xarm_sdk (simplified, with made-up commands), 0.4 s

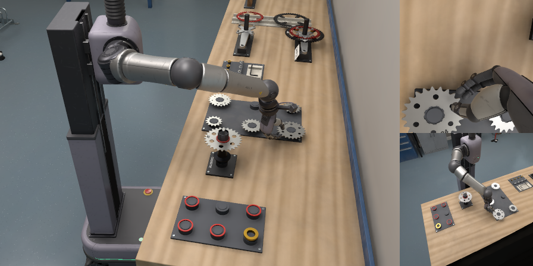R 612 -179 36, 63 44 -64, -53 -37 -77, 14, tips 13 26 105, 20 52 106, 5 53 106, -8 34 55. Base. Camera 342 -1313 916, -1 79 -62, 100 1 0
arm.set_servo_cartesian([612.3, -179.3, 36.4, -129.8, 0.1, -55.0])
arm.set_gripper_position(147)
arm.move_thumb(12.5, 25.9, 104.5)
arm.move_index(19.9, 52.3, 105.7)
arm.move_middle(5.3, 52.5, 105.6)
arm.move_ring(-8.3, 34.1, 55.2)
base.move(0.0, 0.0, 0.0)

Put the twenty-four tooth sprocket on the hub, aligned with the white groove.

arm.set_servo_cartesian([625.7, -170.4, 23.3, -129.8, 0.1, -55.0])
arm.set_gripper_position(150)
arm.move_thumb(12.7, 25.9, 105.1)
arm.move_index(19.9, 52.5, 105.7)
arm.move_middle(5.2, 52.5, 105.6)
arm.move_ring(-8.3, 34.1, 55.3)
base.move(-0.2, -0.1, 0.0)
